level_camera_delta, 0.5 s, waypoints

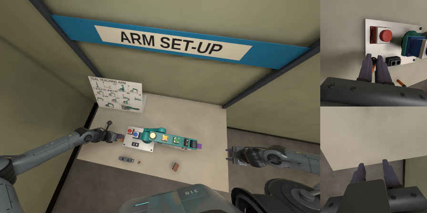R 446 763 -40, 0 100 0, 19 0 98, 42. L -301 857 87, 42 91 7, 87 -37 -32, 13. Base. Camera 1704, 0 93 36, 100 0 0

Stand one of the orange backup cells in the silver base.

R500500500 L562478463572529464487 B500500500
